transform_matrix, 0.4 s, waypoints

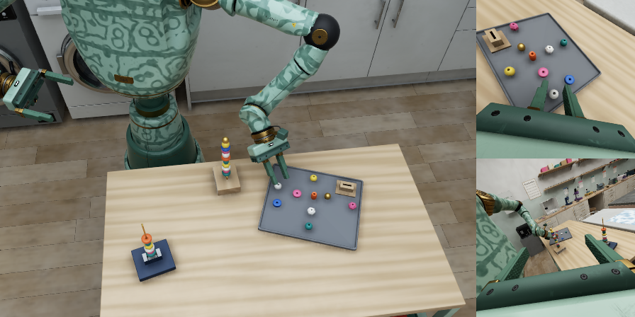R 344 -83 317, 2 100 -7, 99 -3 -14, 110. L 272 505 58, 50 49 -71, 71 -71 1, 30. Base. Camera 1075 565 1204, -59 -14 -80, -23 97 0
right matrix: 0.140 0.990 0.024 0.344 0.067 -0.033 0.997 -0.083 0.988 -0.138 -0.071 0.317; gripper: 0.110
left matrix: 0.501 0.705 0.501 0.272 0.504 -0.709 0.493 0.505 0.703 0.006 -0.711 0.058; gripper: 0.030
base: 0.000 0.000 0.000

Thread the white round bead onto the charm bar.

left matrix: 0.498 0.711 0.497 0.274 0.507 -0.703 0.498 0.502 0.703 0.005 -0.711 0.025
